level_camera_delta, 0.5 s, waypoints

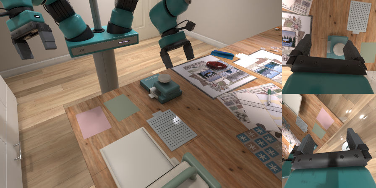R -329 214 479, 28 86 -44, -92 36 12, 94. L 146 312 576, 35 78 -52, -88 8 -48, 94. Camera 464, -1 64 77, 100 2 0

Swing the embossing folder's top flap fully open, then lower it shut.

R500500500500500500500 L401585357507483515500
